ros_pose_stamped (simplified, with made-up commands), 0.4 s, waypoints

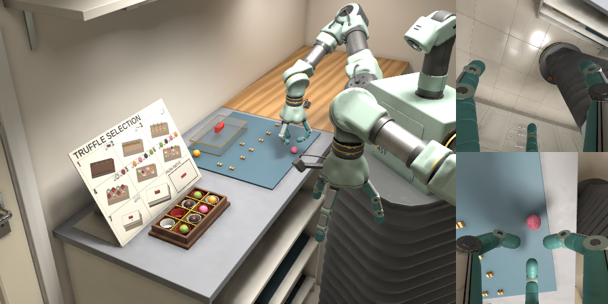R 107 -501 917, 1 0 -100, 7 100 0, 37, tips 0 -27 133, 23 13 132, -23 13 132. L 408 192 1159, 0 0 -100, 0 -100 0, 142, tips 0 82 147, 71 -41 147, -71 -41 147. Base. Camera 946 860 1786, -34 -79 -50, -92 40 0
right_pose: {position: {x: 0.1075, y: -0.5014, z: 0.9170}, orientation: {x: 0.036, y: 0.999, z: 0.001, w: 0.003}}
right_gripper: {position: 0.0366}
right_thumb: {thumb_x: 0.0000, thumb_y: -0.0268, thumb_z: 0.1326}
right_index: {index_x: 0.0227, index_y: 0.0128, index_z: 0.1323}
right_middle: {middle_x: -0.0227, middle_y: 0.0130, middle_z: 0.1323}
left_pose: {position: {x: 0.4083, y: 0.1923, z: 1.1587}, orientation: {x: 1.000, y: 0.000, z: -0.001, w: 0.000}}
left_gripper: {position: 0.1421}
left_thumb: {thumb_x: 0.0000, thumb_y: 0.0820, thumb_z: 0.1466}
left_index: {index_x: 0.0711, index_y: -0.0411, index_z: 0.1465}
left_middle: {middle_x: -0.0711, middle_y: -0.0410, middle_z: 0.1465}
base: {forward: 0.0000, left: 0.0000, turn_left: 0.000}

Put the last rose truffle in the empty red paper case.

right_pose: {position: {x: 0.0882, y: -0.5089, z: 0.9093}, orientation: {x: 0.024, y: 1.000, z: -0.002, w: 0.001}}
right_gripper: {position: 0.0369}
right_thumb: {thumb_x: 0.0000, thumb_y: -0.0264, thumb_z: 0.1327}
right_index: {index_x: 0.0231, index_y: 0.0130, index_z: 0.1321}
right_middle: {middle_x: -0.0219, middle_y: 0.0128, middle_z: 0.1327}
left_pose: {position: {x: 0.4092, y: 0.1919, z: 1.1584}, orientation: {x: 1.000, y: 0.000, z: -0.001, w: 0.000}}
base: {forward: 0.0001, left: 0.0001, turn_left: 0.000}
